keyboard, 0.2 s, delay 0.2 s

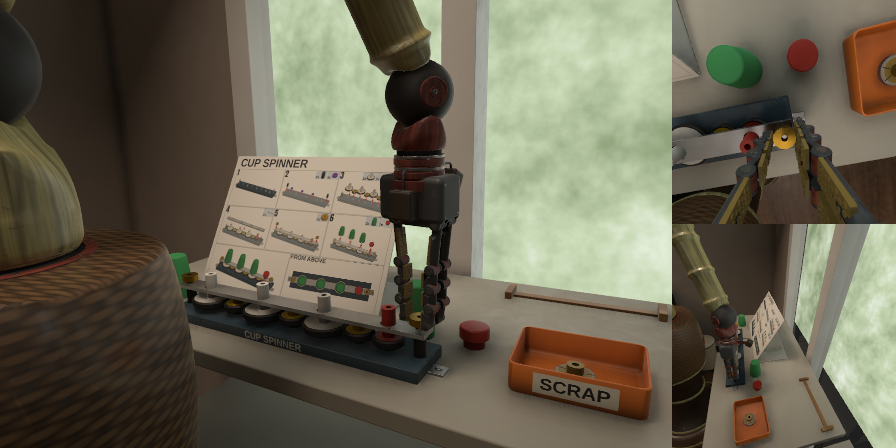R 102 250 611, 0 100 0, 76 0 -65, 27. Camera 338, -1 21 98, 100 4 0

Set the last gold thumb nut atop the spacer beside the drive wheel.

> q1 z15
